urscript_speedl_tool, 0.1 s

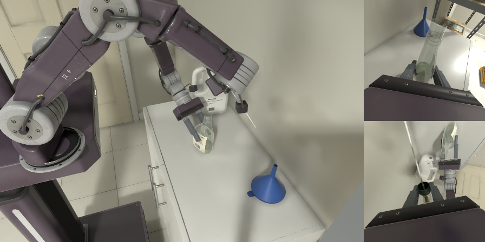R 116 378 653, 5 54 84, -85 47 -25, 34. L 67 655 702, 48 64 -61, -79 1 -61, 50. Camera 1529, -2 64 77, 100 3 0

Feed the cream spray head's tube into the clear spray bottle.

speedl(in_tool([-0.106, 0.027, 0.014, 0.34, -1.39, 0.88]), a=5) # right
rq_move(199) # right
speedl(in_tool([0.000, 0.000, 0.000, 0.00, 0.00, 0.00]), a=5) # left
rq_move(164) # left
